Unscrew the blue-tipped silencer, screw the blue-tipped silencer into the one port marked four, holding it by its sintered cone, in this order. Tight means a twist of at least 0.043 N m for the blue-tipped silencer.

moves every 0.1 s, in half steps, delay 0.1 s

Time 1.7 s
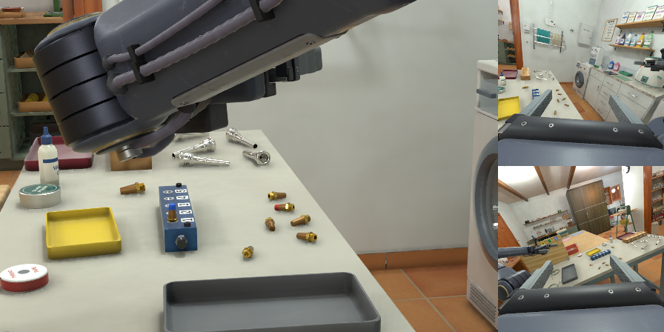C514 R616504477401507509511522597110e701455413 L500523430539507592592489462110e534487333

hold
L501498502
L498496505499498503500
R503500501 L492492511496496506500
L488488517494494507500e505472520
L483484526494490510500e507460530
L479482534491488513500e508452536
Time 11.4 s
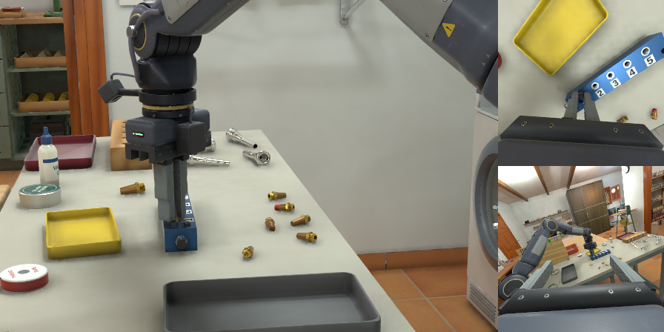C514 R616504478401507509511522597110e701455413 L475580500499600500557500582011e517487443

L501500497
L501498497499500498489
hold
hold
hold
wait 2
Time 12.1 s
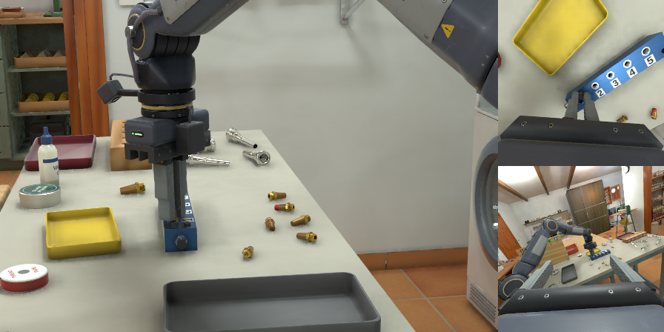C514 R616504478401507509511522597110e701455413 L475580500500600500557500582010e517487443

L501498497501492502500
L501498497501454502500
L501498497500414500500e518500518
L499498498500394500500
L499498498500388500500
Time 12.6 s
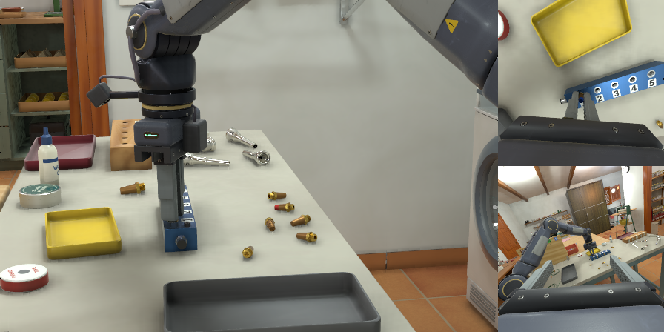C514 R616504478401507509511522597110e701456413 L475580500500600500518500598010e519487444

L501498497500388500500
L502498499498388501500
L502498499498388501500
L502498499500390500500
L502498499500388500500e522504523
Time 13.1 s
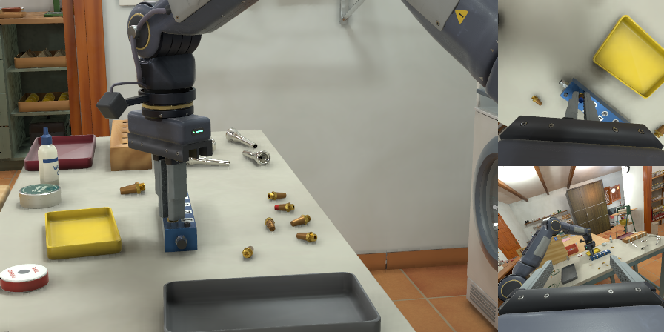C514 R616504478401507509511522597110e701456413 L475580500500600500424500565010e524486449

L502498499500390500500
L500498500500388500500
L500498500500390500500
L500498500500388500500
L500498500501390502500e523508520
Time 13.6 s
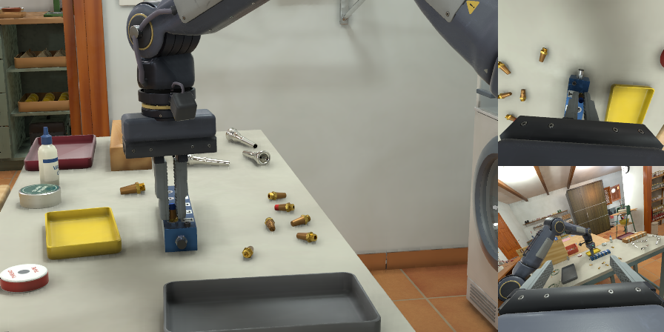C514 R616504478401507509511522597110e701455413 L475580500500600500405500468010e529488454

L500498500501392502500
R501498497 L499498498501388502500
L499498498500388500500
L499498498500390500500e519516522
L499498498501390502500
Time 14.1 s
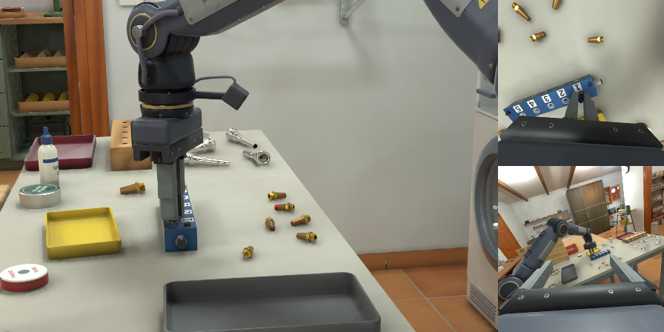C514 R616504478401507509511522597110e701456413 L476580500501600500479500402010e534490458

L499498498501390502500
L499496498500388500500
L499496498500388500500
L499496498498388501500
L499496498499388503500e518518518
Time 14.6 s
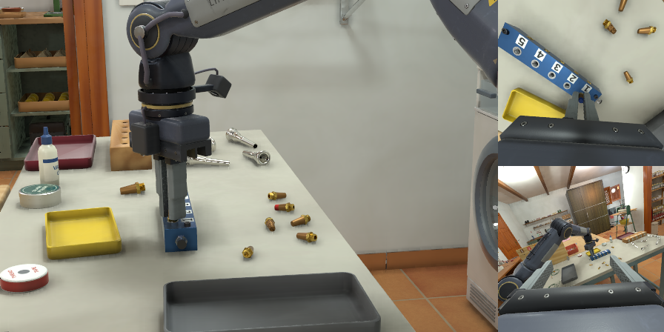C514 R616504478401507509511522597110e701456413 L475580500501600500572500431010e538493463

L499494498501388502500
L499494498501388502500
L501494497500388500500e514520515
L501494497500386500500
L501494497498390501500
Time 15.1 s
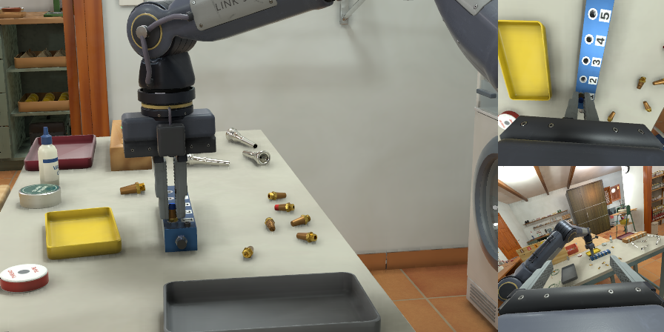C514 R616504478401507509511522597110e701456413 L475580500501600500596499528010e542498467

L501494497498398501500
L501494497500434500500
L501494497500474500500
hold
hold
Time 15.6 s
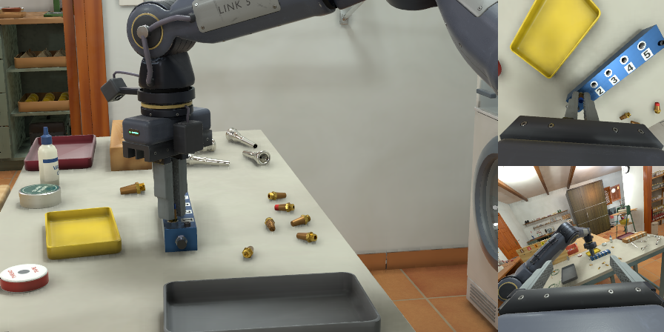C514 R616504478401507509511522597110e701456413 L475580500500600500564500577010e544500469

L502498499500500500500
hold
hold
hold
L501498497500500500510
L501498497500500500507
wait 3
L502498499
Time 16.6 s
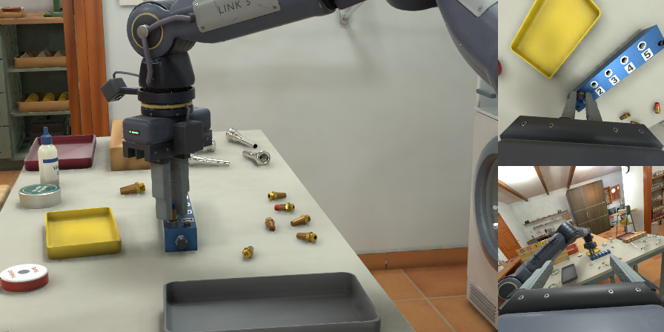C514 R616504478401507509511522597110e701456413 L475580500500600500564500577017e544501469

L502498499500504500500
L501498497500538500500
L501496497501582502500
L499494498501606502500
L502496499500610500500e489486490
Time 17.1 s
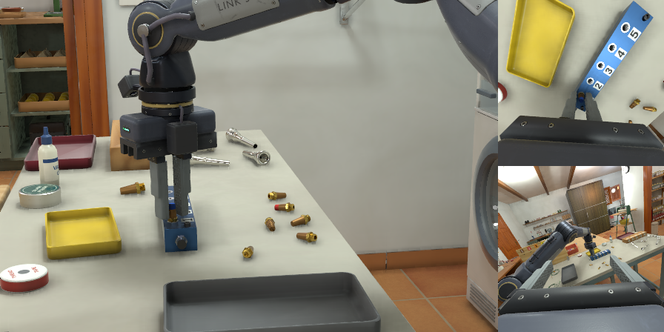C514 R616504478401507509511522597110e701456413 L475580500500600500589500546017e543499468

L499498498500612500500
L501500497500612500500
L501498497500612500500
L502498499500610500500e486490489
L502498499500612500500
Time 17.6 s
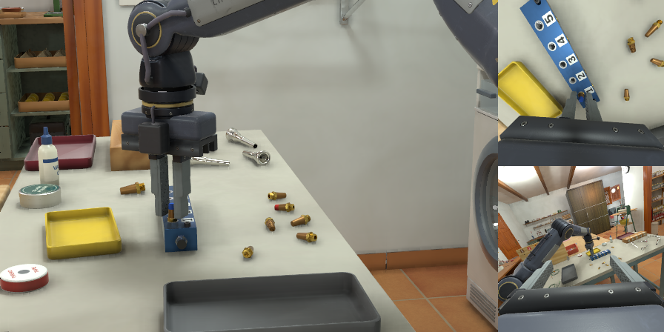C514 R616504478401507509511522597110e701456413 L475579500500600500585500447017e540494464

L502498499500614500500
L501496497500612500500
L501498497499614498500
L501498497500614500500e482492486
L502498499500612500500
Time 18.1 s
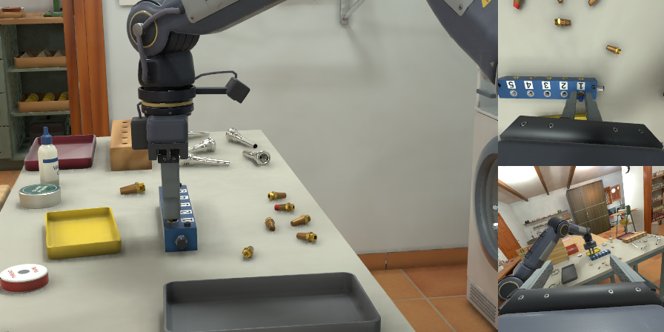C514 R616504478401507509511522597110e701456413 L475579500500600500496500400017e535490459

L502498499500610500500
L499498498500612500500
L499498498500612500500
L501498497500610500500
L502498499500610500500e485496487
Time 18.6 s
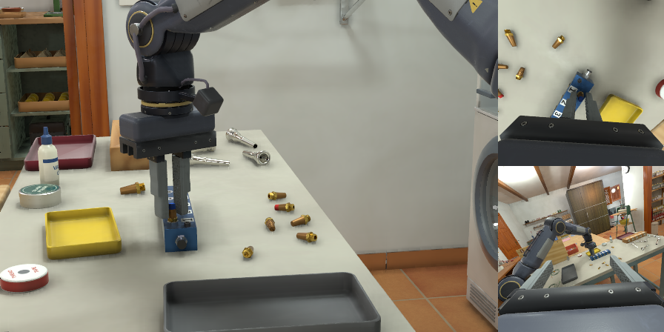C514 R616504478401507509511522597110e701456413 L475579500500600500412500452017e530488455

L502498499500614500500
L502498499500614500500
L501498497500612500500
L501498497500612500500
L501498497500614500500
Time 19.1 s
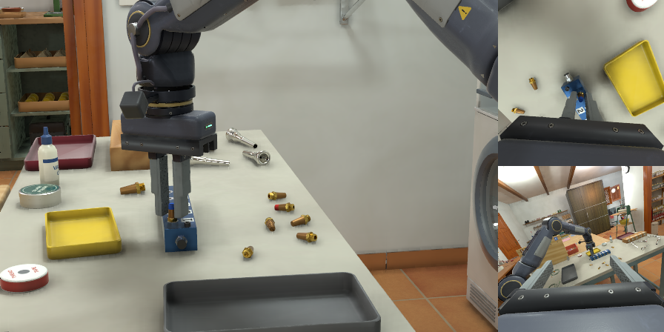C514 R616504478401507509511522597110e701456413 L475579500500600500415500552017e525486450

L501498497500612500500e485500487
L502498499500610500500
L502498499502612499500
L500498500502612499500
L501498497500574500500
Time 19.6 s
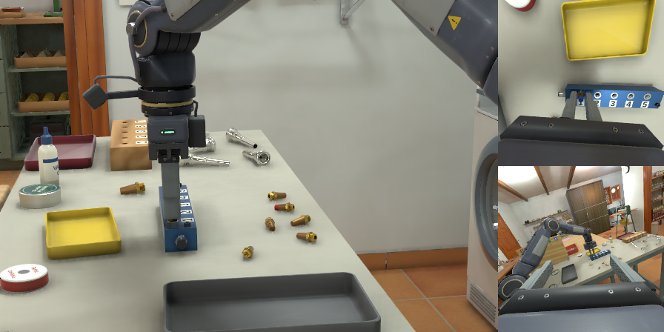C514 R616504478401507509511522597110e701456413 L475579500500600500502500600017e520486446

L502498499500532500500
L502498499
L501500497500500500484
hold
hold
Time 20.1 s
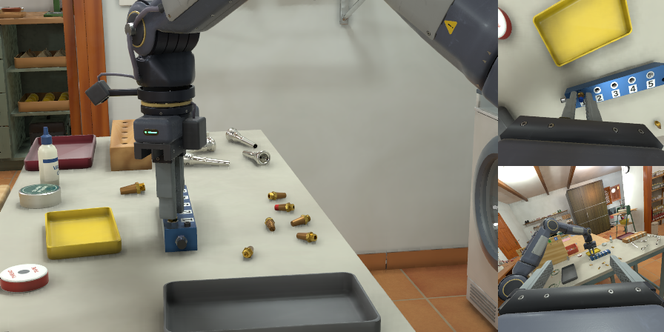C514 R616504478401507509511522597110e701455413 L475580500500600500526500597017e518487444

hold
hold
hold
L501498497501496502500
L501498497501462502500
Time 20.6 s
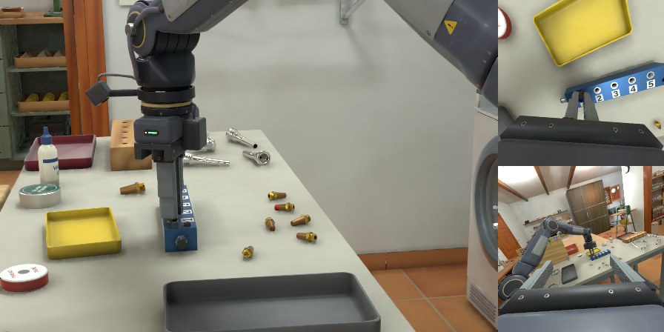C514 R616504478401507509511522597110e701456413 L475580500500600500525500597010e518487444

L501498497500418500500
L502498499500394500500
L502498499500388500500e524502522
L502498499500390500500
L502498499500388500500
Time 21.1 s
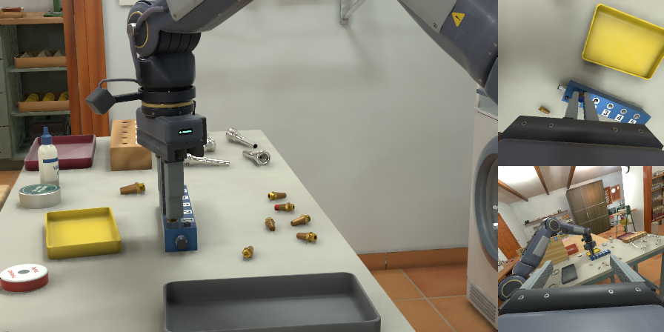C514 R616504478401507509511522597110e701456413 L475580500500600500456500590009e522486447

L502498499500388500500
L502498499500388500500
L500498500500388500500
L500498500500388500500e522506523
L499498498500390500500
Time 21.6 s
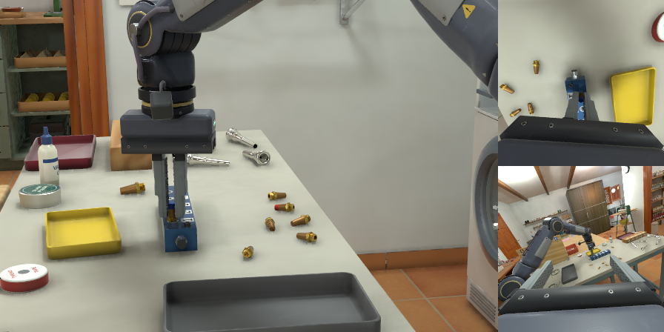C514 R616504478401507509511522597110e701456413 L475580500500600500400500497009e527487451

L500498500500388500500
L499498498500388500500
L499498498501388502500
L499498498501390502500e523512520
L499498498500390500500
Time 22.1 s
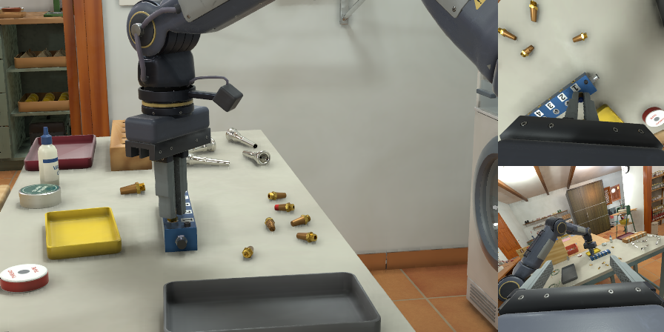C514 R616504478401507509511522597110e701455413 L475579500500600500444500417009e532488456

L499496498500386500500
L499496498500388500500
L499496498499386503500
L499494498499388503500
L499494498500390500500e518516518
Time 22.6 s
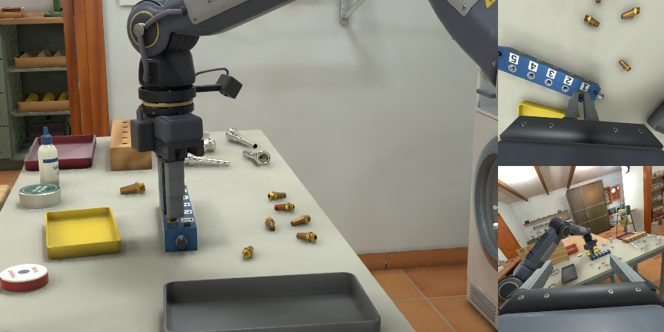C514 R616504478401507509511522597110e701456413 L475579500500600500552500415009e537492461

L499494498500388500500
L499494498501390502500
L499492498501390502500
L501492497500386500500
L501492497498388501500e515522517
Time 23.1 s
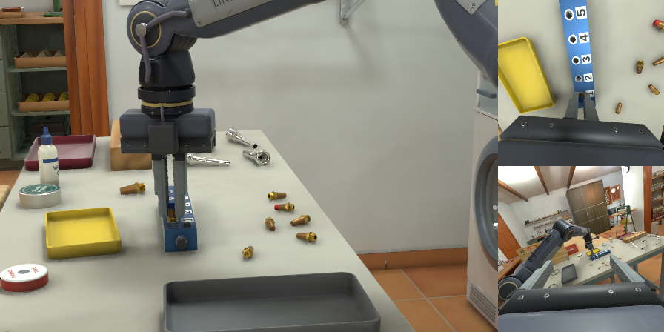C514 R616504478401507509511522597110e701456413 L475579500500600500600500491009e541495465

L501492497498388501500e517522516
L501494497498392501500e513520514
L501494497500426500500
L501494497501470502500
hold
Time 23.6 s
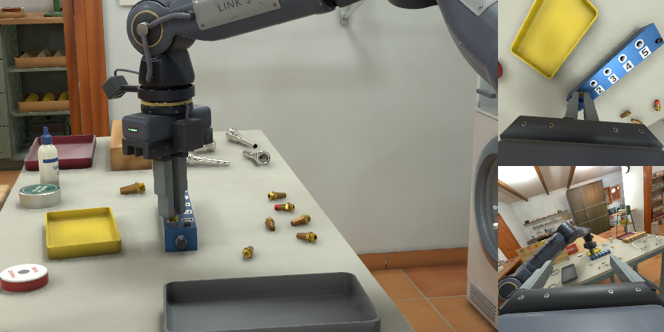C514 R616504478401507509511522597110e701456413 L475579500500600500564500576009e544500468

L501494497500500500500
hold
L501498497
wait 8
L501498497500500500510
L501498497500500500507
hold
hold
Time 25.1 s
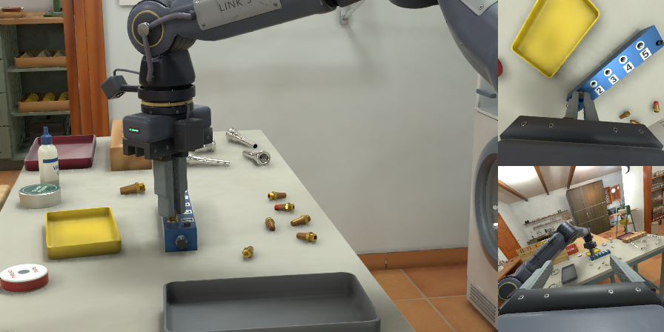C514 R616504478401507509511522597110e701456413 L475579500500600500564500577009e544500469

hold
hold
L502498499500520500500
L502496499500564500500
L500494500500600500500
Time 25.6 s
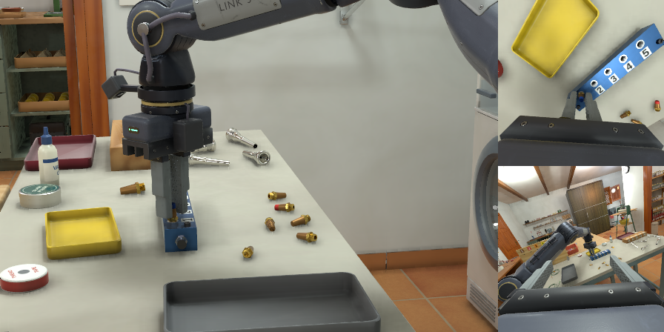C514 R616504478401507509511522597110e701456413 L475579500500600500568500573016e544500468

L499496498500610500500
L501498497500612500500e490488489
L501498497500614500500
L502498499500614500500
L502498499500612500500
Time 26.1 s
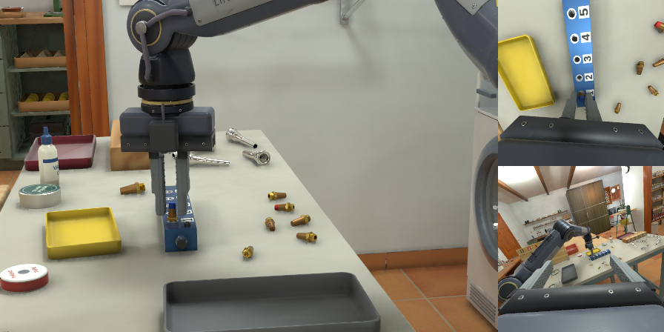C514 R616504478401507509511522597110e701456413 L475579500500600500599500484016e541495465

L499498498500614500500
L499500498502614499500e485488487
L502498499502612499500
L502498499500614500500
L501498497500614500500
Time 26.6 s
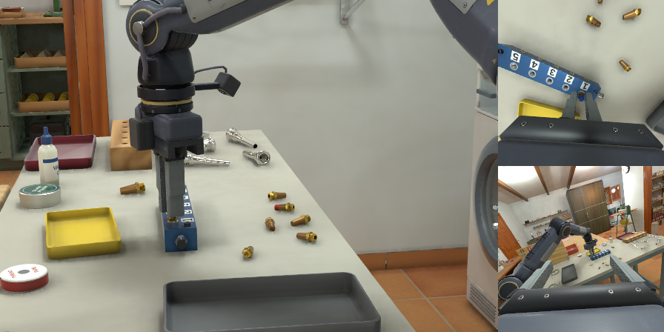C514 R616504478401507509511522597110e701455413 L475579500500600500536500407016e537491461

L501498497500612500500
L501500497500612500500
L501500497500614500500e484494485
L502498499500610500500
L502498499500612500500
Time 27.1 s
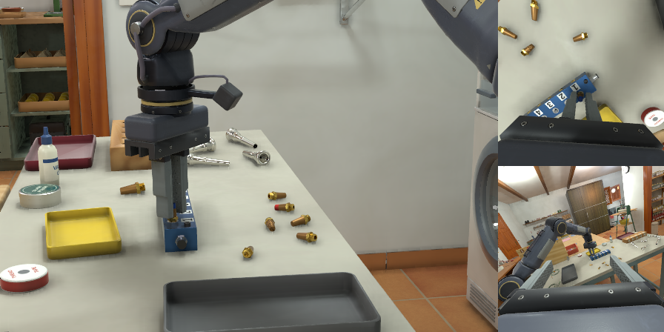C514 R616504478401507509511522597110e701455413 L475579500500600500445500416016e532488456

L499498498500614500500
L501498497500612500500
L502498499500612500500
L502498499500610500500e485498487
L502498499500614500500
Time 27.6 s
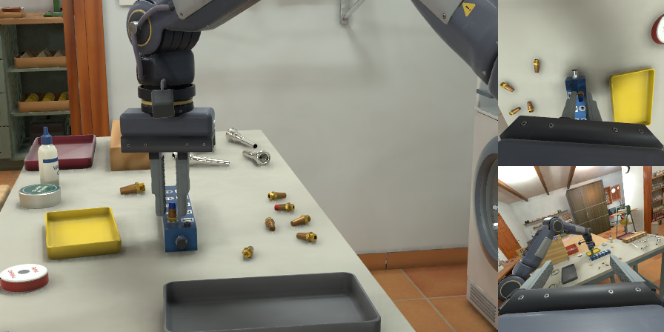C514 R616504478401507509511522597110e701456413 L475579500500600500401500515016e526486451

L501498497500610500500
L501500497502610499500
L501500497502612499500
L501498497500612500500
L502498499500612500500e486504489
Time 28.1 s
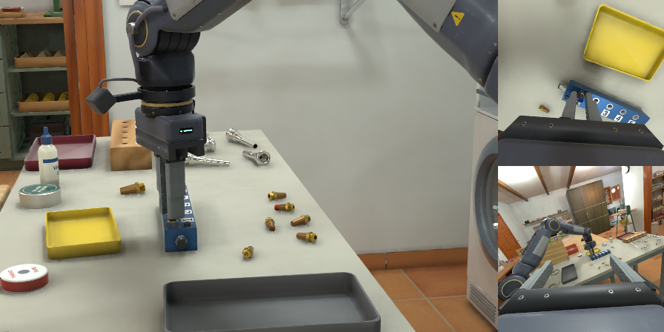C514 R616504478401507509511522597110e701455413 L475579500500600500463500593016e521486446

L500498500500592500500
L502498499500550500500
hold
hold
L502498499500498500484
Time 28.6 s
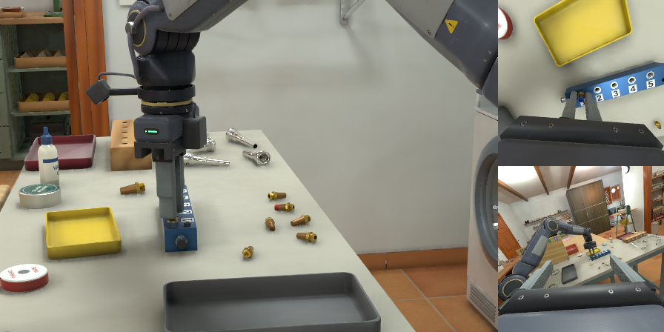C514 R616504478401507509511522597110e701456413 L475579500500600499526500597016e519486444

hold
hold
hold
hold
hold
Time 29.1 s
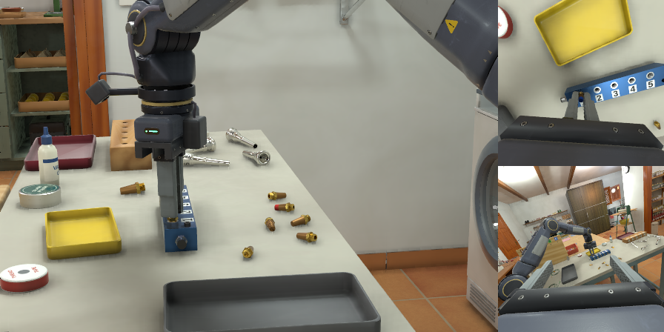C514 R616504478401507509511522597110e701456413 L475579500500600499525501597009e519487444

L501498497501480502500
L501498497501436502500
L501498497500402500500
L501498497500390500500
L501498497500388500500
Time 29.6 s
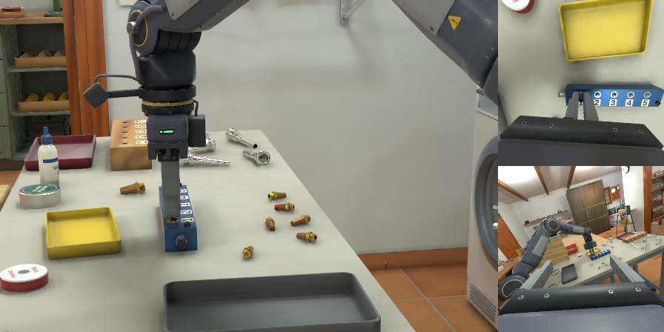C514 R616504478401507509511522597110e701456413 L475579500500600500484500599009e520486446

L501498497500386500500e522502523
L502498499500386500500
L502498499500386500500
L499498498500388500500
L499498498500386500500
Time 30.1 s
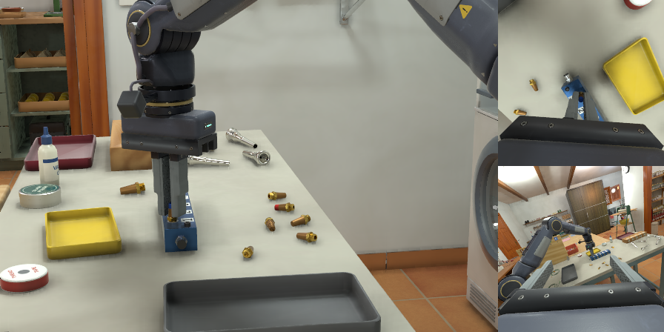C514 R616504478401507509511522597110e701455413 L475579500500600500411500546009e526486450

L499498498500388500500
L499498498498388501500
L499498498498388501500e525512524
L499498498501388502500
L499498498501388502500
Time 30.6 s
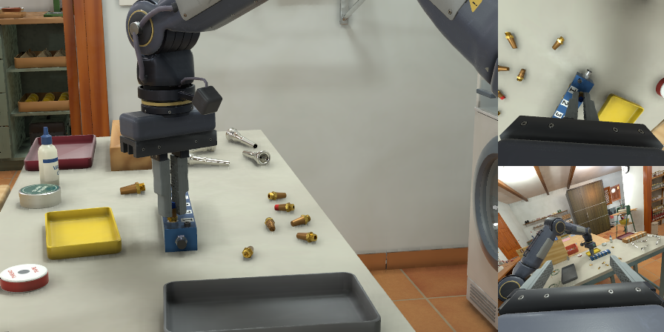C514 R616504478401507509511522597110e701456413 L475579500501600500422500438009e531488455

L499498498500386500500
L499498498500386500500
L499498498500386500500
L499498498498388501500e520516519
L499496498498386501500
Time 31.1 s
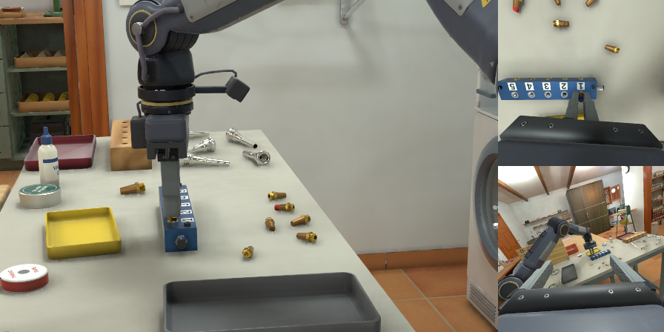C514 R616504478401507509511522597110e701456413 L475579500501600500514500401009e535490459

L499496498499390503500
L499496498501388502500e520516519
L499494498501388502500
L499494498500388500500
L499494498500388500500
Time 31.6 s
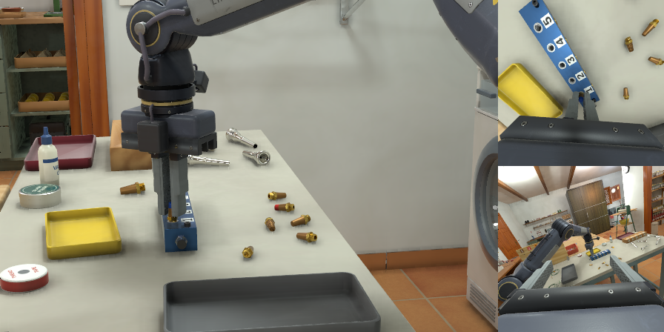C514 R616504478401507509511522597110e701456413 L475579500501600500593500463009e540495464

L501494497499388503500
L501494497499388503500e517520516
L501494497500386500500
L501494497500406500500
L501494497498452501500
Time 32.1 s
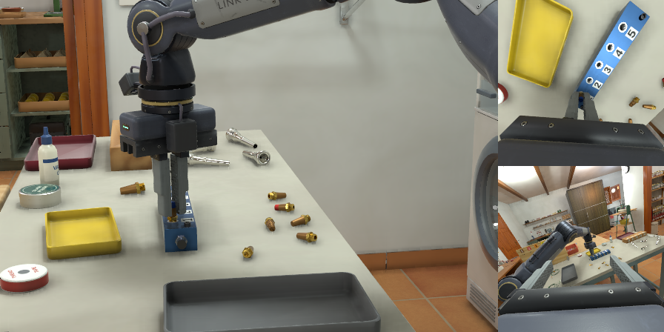C514 R616504478401507509511522597110e701456413 L475579500500600500578499562009e544499468

hold
hold
L501498497500500500500
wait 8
L501498497500500500510
L501498497500500500507
hold
hold
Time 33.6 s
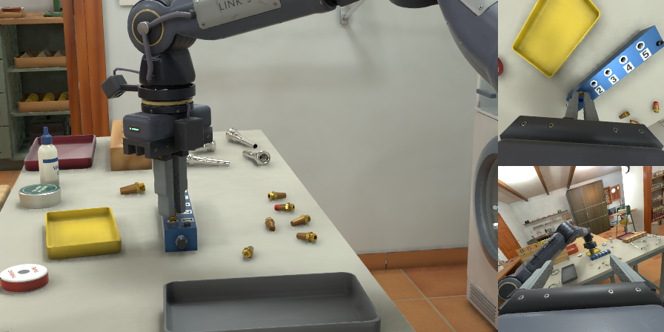C514 R616504478401507509511522597110e701456413 L475579500500600500564500577009e544500468

hold
hold
L500498500500526500500
L500496500500570500500
L502496499500602500500
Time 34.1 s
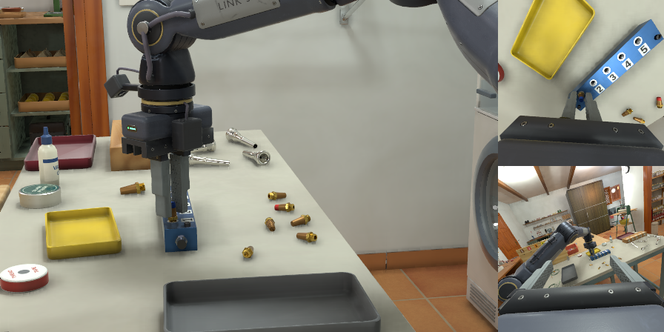C514 R616504478401507509511522597110e701456413 L475579500500600500574500568016e544500468

L501496497502612499500
L501498497502610499500e490486489
L499498498500612500500
L503498501500614500500
L502498499500612500500
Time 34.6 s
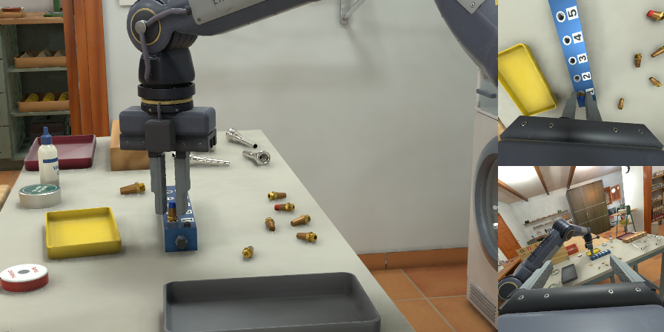C514 R616504478401507509511522597110e701456413 L475579500500600500596500472016e541495465

L501498497500612500500
L501500497500610500500
L499498498502612499500e487490486
L501498497500612500500
L501498497500612500500
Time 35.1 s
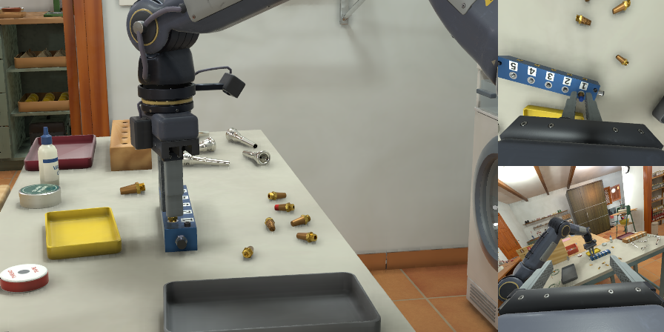C514 R616504478401507509511522597110e701456413 L475579500500600500523500403016e537491461

L502498499500612500500
L500498500500614500500
L501498497500612500500
L501498497500612500500
L501498497500612500500
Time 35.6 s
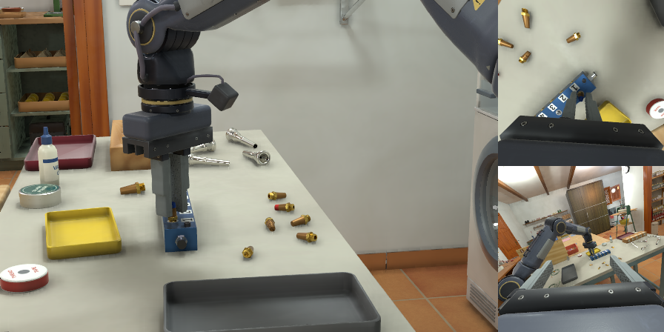C514 R616504478401507509511522597110e701456413 L475579500500600500428500431016e531488456

L502500499500612500500e485498487
L502498499500612500500
L502498499500612500500
L499498498500610500500
L501498497500612500500
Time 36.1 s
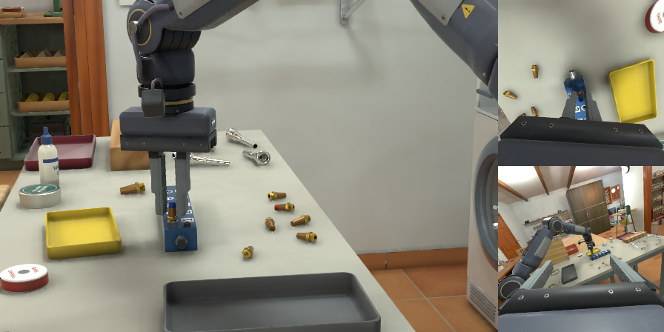C514 R616504478401507509511522597110e701456413 L475579500500600500404500527016e526486451

L502500499500614500500
L502500499500612500500
L502498499500612500500e485500487
L501496497500612500500
L501498497500612500500
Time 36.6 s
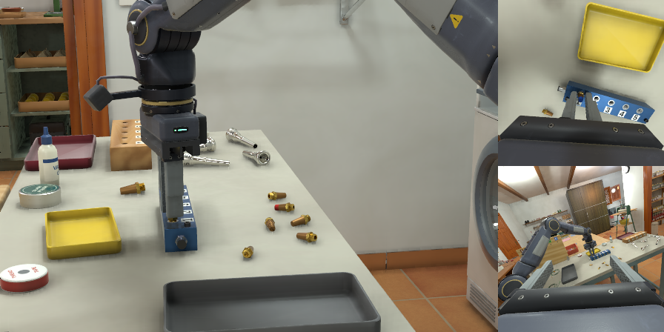C514 R616504478401507509511522597110e701456413 L475579500500600500476500597016e521486446

L501500497502588499500
L501500497502542499500
hold
hold
L502498499500498500484
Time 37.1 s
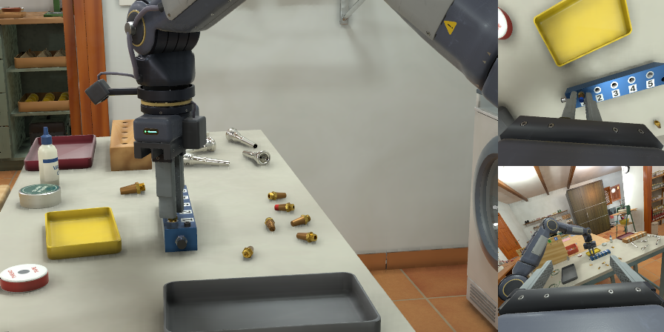C514 R616504478401507509511522597110e701456413 L475579500500600500526500597016e518486443

hold
hold
hold
hold
hold
